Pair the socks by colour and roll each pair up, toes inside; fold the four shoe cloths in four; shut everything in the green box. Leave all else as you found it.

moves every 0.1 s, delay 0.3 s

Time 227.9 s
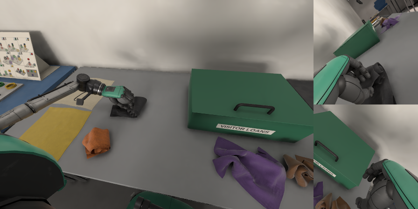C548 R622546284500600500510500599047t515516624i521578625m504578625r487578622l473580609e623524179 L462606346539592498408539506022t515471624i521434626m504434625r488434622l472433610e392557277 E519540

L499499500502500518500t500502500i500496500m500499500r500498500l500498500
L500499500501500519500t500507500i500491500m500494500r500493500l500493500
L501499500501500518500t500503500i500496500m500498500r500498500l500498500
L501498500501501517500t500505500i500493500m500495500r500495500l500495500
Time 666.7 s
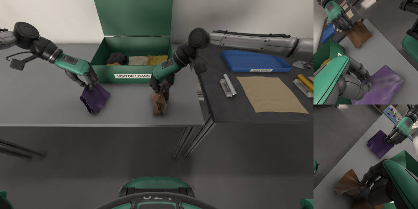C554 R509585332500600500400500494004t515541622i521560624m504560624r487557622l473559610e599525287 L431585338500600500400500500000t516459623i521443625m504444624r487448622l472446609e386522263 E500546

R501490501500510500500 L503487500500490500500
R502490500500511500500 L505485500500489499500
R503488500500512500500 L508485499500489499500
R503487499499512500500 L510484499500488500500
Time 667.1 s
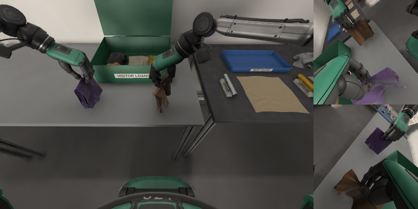C554 R509577332500600500400500503004t515541622i521560624m504560624r487557622l473559610e601520286 L432576337500600500400500492000t516459623i521443625m504444624r487448622l472446609e384520260 E500546

R503486500500513501500r500499500e502495497 L512485498500487500500e497493492
R505487500500514500500e506486492 L513484498500486499500
R506486499500515500500e507480491 L515485498500486499500
R507486500500516500500 L516486498500485499500
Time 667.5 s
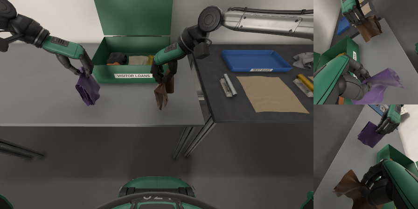C554 R510572332500600499402500520003t515542622i521560624m504560624r487557622l473559610e603517283 L435570337500600500403500475000t516458623i521443625m504444624r487448622l472446609e383519256 E500546

R507486500500516500500 L517485498500485499500
R508486500499516500500i500495499 L518486498500484500500
R508486500499516500500m500498500 L519486498500484500500
R509487500500516500500 L520487498500484499500
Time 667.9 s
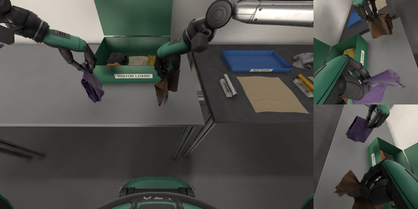C554 R512566332499600499410500544003t515542622i521559624m504560624r487556621l473559610e607510278 L442563336501600500412501453000t515458623i521443625m504444624r487448622l472446609e382517253 E500546

R510487501500517500500i500495498l500499500e505486489 L520488498500484499500
R511487500500517500500t501506498i500494498m501497499 L521488498500484500500
R511487500500516500500r500499500 L521489497500484500500
R511488500499516500500 L520490497500484499500e507486506
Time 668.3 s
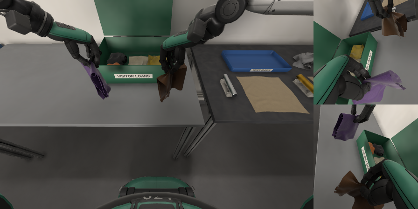C554 R515561332499600499421500562003t515542622i521559625m504560624r487556621l473559610e609506275 L449558336501600500424501435000t515458622i521443625m504444625r487448622l472446609e382515253 E500546

R511489500499516500500 L520490498500484499500
R511489501500516500500 L519490498499485499500
R511489501500515500500 L519491497499485500500
R510490500499514500500 L519491497500486500500
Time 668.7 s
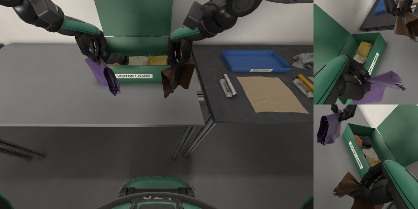C554 R520555332498600499439499579002t515541622i521558624m504559624r487555622l473558610e610502271 L458554335502600500441501419000t515458622i521443625m505444625r487448622l472446609e384510255 E500546

R510491500499514500500 L518492498500487500500
R510492500500513499500e499491495 L517493498500487499500
R509492500500512499500 L516493498500488499500
R508492500500511500500 L515493498500489500500e515483508
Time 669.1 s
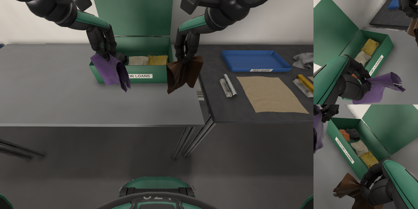C554 R525551333497600499459500591002t514541622i521558624m505559624r487555621l473558610e611499268 L466550334502600500460501408000t515458622i521443625m505444625r487448622l472446609e388503259 E500546

R508494500500510500500 L514494498500489500500
R508495500500509500500 L512495499500491500500
R506495500500508500500 L510496499500493500500
R503497500499505500500 L506498499500495500500
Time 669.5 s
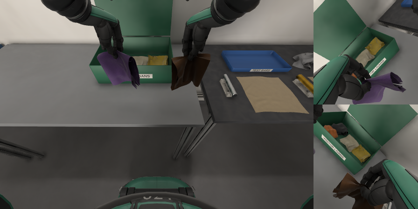C554 R529547333497600500476500597002t514541622i521558624m505559624r487555621l473558610e611497266 L473547333503600500477501403000t514458622i521444625m505444625r487448622l472446609e394497263 E500546

Rl500499500
hold
hold
hold
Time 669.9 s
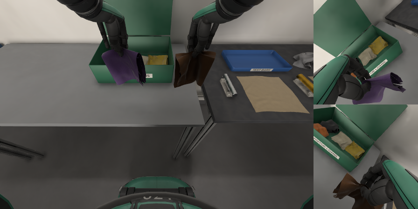C554 R531545333496600499488500599002t514541622i521558624m505559624r487555621l473558610e611495266 L477545332503600500489500401000t514458622i521444625m505444625r487448622l472446609e399492266 E500546

hold
hold
hold
hold
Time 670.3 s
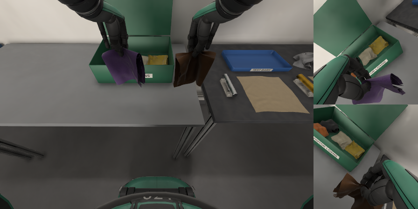C554 R531545333497600499487500599002t514541622i521558624m505559624r487555621l473557610e611495266 L477545332503600500489501401000t514458622i521444625m505444625r487448622l472446609e399492265 E500546

hold
hold
hold
hold
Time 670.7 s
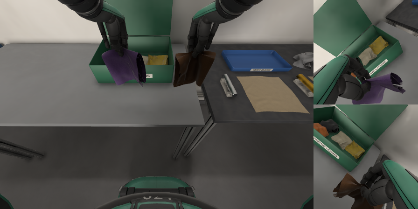C554 R531545333497600499487500599002t514541622i521558624m505559624r487555621l473557610e611495266 L477545332503600500489500401000t514458622i521444625m505444625r487448622l472446609e399492265 E500546

hold
hold
hold
hold
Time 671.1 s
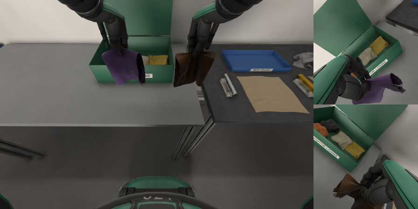C554 R531545333497600499487500599002t514541622i521558624m505559624r487555621l473557610e611495266 L477545332503600500489500401000t514458622i521444625m505444625r487448622l472446609e399492265 E500546

hold
hold
hold
B501501500
B505504500
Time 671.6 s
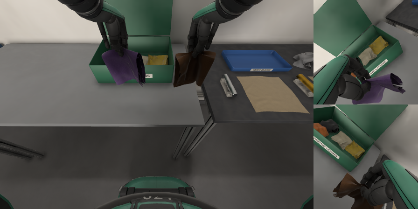C554 R531545333497600499487500599002t514541622i521558624m505559624r487555621l473557610e611495266 L477545332503600500489500401000t514458622i521444625m505444625r487448622l472446609e399492265 E500546

B511508500
R499500502 B518512500
B525516501
B531519501
B534521501
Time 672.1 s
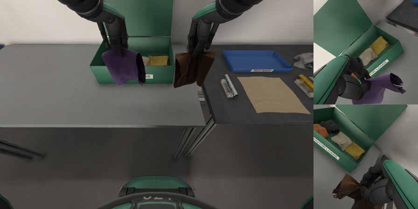C553 R531545333496600500487500599002t514541622i521558624m505559624r487555621l473557610e611496267 L477545333502600501489501401000t514458622i521444625m505444625r487448622l472446609e398492266 E500546

B536523500
B537524500
B537524500
B536523501
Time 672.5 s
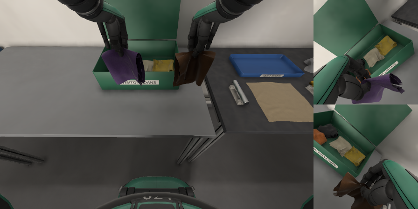C554 R532545333497600499487500599002t514541622i521558624m505559624r487555621l473557610e611496266 L477545332503600500489501401000t514458622i521444625m505444625r487448622l472446609e399492265 E500546

B533521501
B528518501
B522514500
L501498497500500500500 B516510500
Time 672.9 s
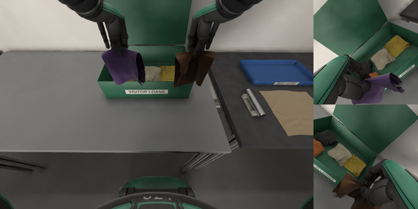C554 R532545333497600499487500599002t514541622i521558624m505559624r487555621l473557610e611495266 L477545332503600500489500401000t514458622i521444625m505444625r487448622l472446609e399492265 E500546

R502499497501500500500 B509506500
hold
R501499497
hold
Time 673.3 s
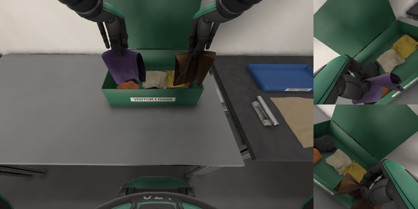C554 R532545333497600499487501599002t514541622i521558624m505559624r487555621l473557610e612495265 L477545332503600500489500401000t514458622i521444625m505444625r487448622l472446609e399492265 E500546

L501499499
hold
hold
hold
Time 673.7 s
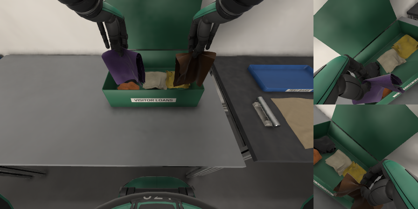C554 R531545333497600500487500599002t514541622i521558624m505559624r487555621l473557610e611496266 L477545333503600500489500401000t514458622i521444625m505444625r487448622l472446609e398492266 E500546

hold
hold
hold
hold
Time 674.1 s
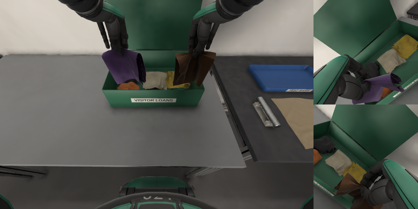C554 R532545333497600500487500599002t514541622i521558624m505559624r487555621l473557610e611495265 L477545332503600500489500401000t514458622i521444625m505444625r487448622l472446609e399492265 E500546

hold
hold
hold
hold
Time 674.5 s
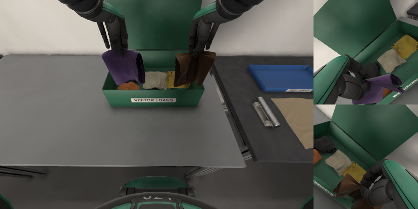C554 R532545333497600500487500599002t514541622i521558624m505559624r487555621l473557610e611496266 L477545332503600500489500401000t514458622i521444625m505444625r487448622l472446609e399492265 E500546

hold
hold
hold
hold
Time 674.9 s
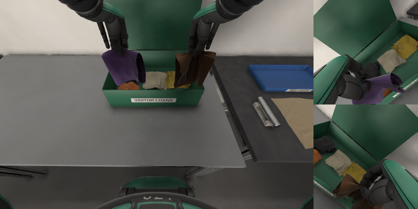C554 R532545333497600500487500599002t514541622i521558624m505559624r487555621l473557610e611496266 L477545332503600500489500401000t514458622i521444625m505444625r487448622l472446609e399492265 E500546

hold
hold
hold
hold
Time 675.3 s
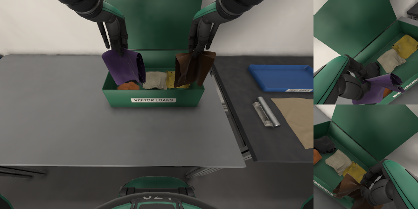C554 R532545333497600500487500599002t514541622i521558624m505559624r487555621l473557610e611496266 L477545332503600500489500401000t514458622i521444625m505444625r487448622l472446609e399492265 E500546

hold
hold
hold
hold
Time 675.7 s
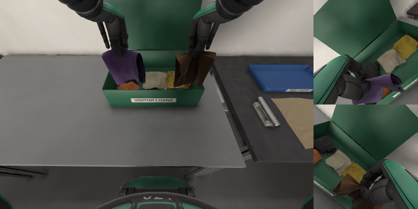C554 R532545333497600500487500599002t514541622i521558624m505559624r487555621l473557610e611496266 L477545332503600500489500401000t514458622i521444625m505444625r487448622l472446609e399492265 E500546

hold
hold
hold
hold
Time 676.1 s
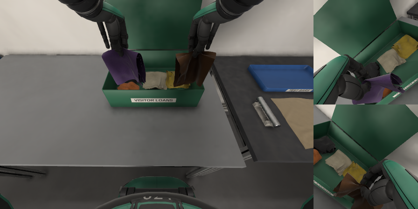C554 R532545333497600500487500599002t514541622i521558624m505559624r487555621l473557610e611496266 L477545332503600500489500401000t514458622i521444625m505444625r487448622l472446609e399492265 E500546

hold
hold
hold
R503502519500503499500 L495500500
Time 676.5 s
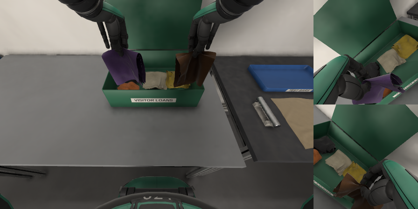C554 R532545333497600500487500599002t514541622i521558624m505559624r487555621l473557610e611496266 L477545332503600500489500401000t514458622i521444625m505444625r487448622l472446609e399492265 E500546

R506506536500506498500 L489500499
R505515535500506498500 L486500500
R502523524500504498500e489503514 L488500501
R501531512501502499500e493505510 L493500500
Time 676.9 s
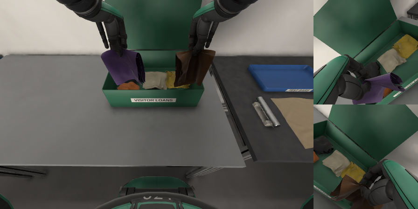C554 R532546338498600500490500600002t514541622i521558624m505559624r487555621l473557610e610496267 L476545332503600500489500401000t514458622i521444625m505444625r487448622l472446609e398493265 E500546

R501536504e499509507
R501540500e500513508
R500539499e499512508
R500537498e499511507
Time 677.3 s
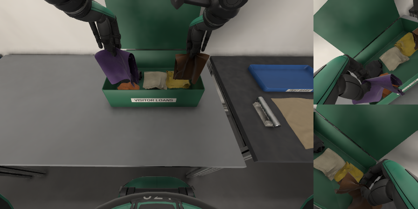C554 R534557347500600500495500600002t514541622i521558624m505559624r487555621l473557610e606497273 L472545332503600500489500401000t514458622i521444625m505444625r487448622l472446609e395495263 E500546

R500532497
R500526497 L500499499
R500521499
R500516502499500500500
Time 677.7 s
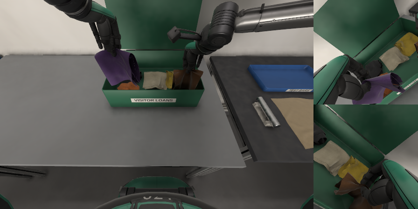C554 R534574347500600500495500600002t514541622i521558624m505559624r487555621l473557610e605502276 L472545332503600500489500401000t514458622i521444625m505444625r487448622l472446609e395495263 E500546

R500514505498500500500
R500512508497500500500
R500512510497500500500
R500510513497500500500
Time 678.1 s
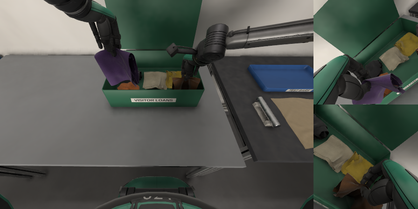C554 R534583347500600499495501600002t514541622i521558624m505559624r487555621l473557610e604507280 L472545332503600500489500401000t514458622i521444625m505444625r487448622l472446609e395495263 E500546

R500510516497500500500e489502509
R500510518496501500500
R500511519495500499500
R500512519495500499500
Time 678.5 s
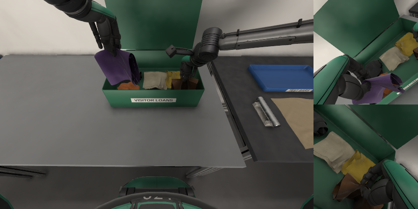C554 R534587352500600494495506600002t514541622i521558624m505559624r487555621l473557610e602509282 L472545332503600500489500401000t514458622i521444625m505444625r487448622l472446609e395495263 E500546

R500513519495500500500
R500514518495500500500
R500515518495500500500
R500514517496500500500
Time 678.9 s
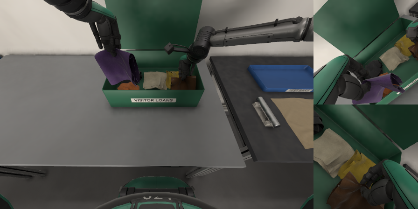C554 R534593360501599487496513599002t514541622i521558624m505559624r487555621l473557610e595511287 L472545332503600500489500401000t514458622i521444625m505444625r487448622l472446609e395495263 E500546

R500513516496500500500
R501513514495500500500
R500512513495500500500
R500509511496500499500
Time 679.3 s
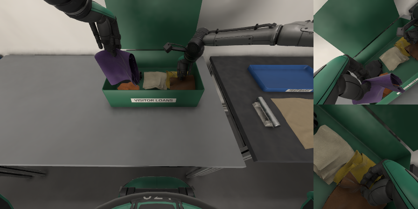C554 R533599367501598479495521598002t514541622i521558624m505559624r487555621l473557610e589517292 L472545332503600500489500401000t514458622i521444625m505444625r487448622l472446609e395495263 E500546

R500507509497500499500
hold
hold
hold
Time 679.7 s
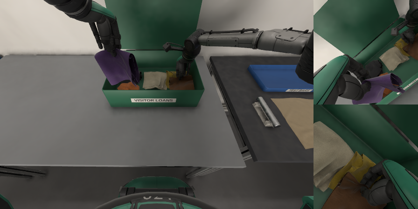C554 R533604372501596472495528596002t514541622i521558624m505559624r487555621l473557610e582524295 L472545332503600500489500401000t514458622i521444625m505444625r487448622l472446609e395495263 E500546

hold
hold
hold
R501499501 L500499501
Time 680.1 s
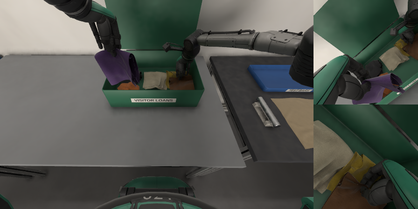C554 R533604373502596471495529596002t514541622i521558624m505559624r487555621l473557610e580525296 L472545332503600500489500401000t514458622i521444625m505444625r487448622l472446609e395495263 E500546

hold
R500500500499500500500
hold
hold
R500499499
